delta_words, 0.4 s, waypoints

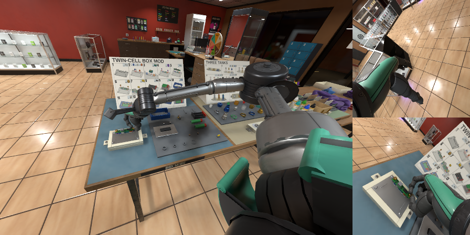R -157 363 397, -4 100 4, -61 -6 79, 0, tips 11 38 106, 24 54 108, 7 44 73, -10 41 65, -21 40 59. L -543 102 -3, 0 100 0, 95 0 -31, 96, tips 15 12 123, 21 -106 124, 4 -106 125, -13 -107 122, -28 -104 102. Base. Head -40 30. Camera 400, 5 58 81, 100 -9 0

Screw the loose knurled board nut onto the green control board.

R down 1t507503498i496497498m500500499r500500499l500500500 L left 1 E503501
